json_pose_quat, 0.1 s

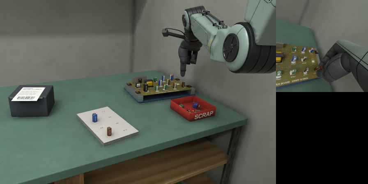R 662 -177 895, 4 -3 -100, 82 -57 4, 0, tips 20 44 148, 22 70 150, 8 52 80, -13 49 71. Camera -141 365 1177, 85 -36 -38, -37 -93 5
{"arm": {"position": [0.662, -0.177, 0.895], "rotation": [0.020, 0.887, 0.461, 0.010], "gripper": 0.000, "thumb": [0.020, 0.044, 0.148], "index": [0.022, 0.070, 0.150], "middle": [0.008, 0.052, 0.080], "ring": [-0.013, 0.049, 0.071]}}

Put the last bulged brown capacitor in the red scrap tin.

{"arm": {"position": [0.616, -0.163, 0.894], "rotation": [0.018, 0.824, 0.566, 0.013], "thumb": [0.020, 0.055, 0.145], "index": [0.023, 0.059, 0.146], "middle": [0.008, 0.053, 0.077], "ring": [-0.013, 0.050, 0.068]}}
